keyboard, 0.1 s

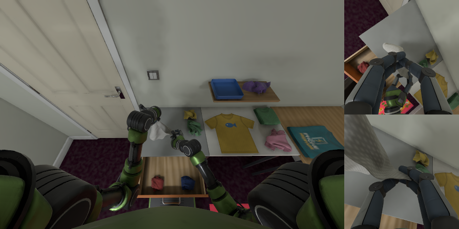R 30 738 358, -4 58 82, 87 -39 32, 0, tips 0 1 143, 12 2 146, -12 -2 144. L -107 578 369, -11 93 36, 64 -21 74, 0, tips 0 2 143, 12 0 145, -12 0 145. Base. Head 0 55. Camera 1738, 0 82 57, 100 0 0

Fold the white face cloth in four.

R> d4 r3 s4 q2 l2 L> a4 f7 s5 l1
